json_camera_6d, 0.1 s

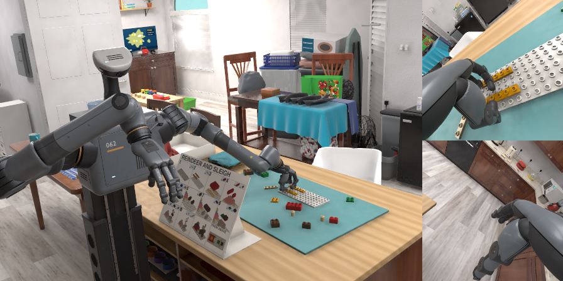R -125 126 1147, 8 95 30, 62 19 -76, 96, tips 17 -13 122, 29 106 123, 6 107 125, -18 107 121. L 348 222 1986, 7 95 30, -70 26 -66, 9, tips 16 -28 107, 25 -63 109, 6 -44 65, -13 -42 58. Base. Camera 862, -8 -95 -30
{"right": {"position": [-0.125, 0.126, 1.147], "rotation": [0.782, -0.243, 0.574, 0.618, 0.191, -0.762], "gripper": 0.096, "thumb": [0.017, -0.013, 0.122], "index": [0.029, 0.106, 0.123], "middle": [0.006, 0.107, 0.125], "ring": [-0.018, 0.107, 0.121]}, "left": {"position": [0.348, 0.222, 1.986], "rotation": [0.706, 0.164, -0.689, -0.704, 0.264, -0.659], "gripper": 0.009, "thumb": [0.016, -0.028, 0.107], "index": [0.025, -0.063, 0.109], "middle": [0.006, -0.044, 0.065], "ring": [-0.013, -0.042, 0.058]}, "base": [0.000, 0.000, 0.000]}

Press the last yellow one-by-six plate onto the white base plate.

{"right": {"position": [-0.125, 0.126, 1.147], "rotation": [0.782, -0.244, 0.574, 0.618, 0.190, -0.762], "gripper": 0.096, "thumb": [0.017, -0.013, 0.122], "index": [0.029, 0.106, 0.124], "middle": [0.006, 0.107, 0.125], "ring": [-0.018, 0.107, 0.121]}, "left": {"position": [0.348, 0.220, 1.986], "rotation": [0.706, 0.165, -0.689, -0.704, 0.264, -0.659], "gripper": 0.011, "thumb": [0.017, -0.028, 0.107], "index": [0.025, -0.065, 0.109], "middle": [0.006, -0.045, 0.071], "ring": [-0.013, -0.041, 0.064]}, "base": [0.000, 0.000, 0.000]}
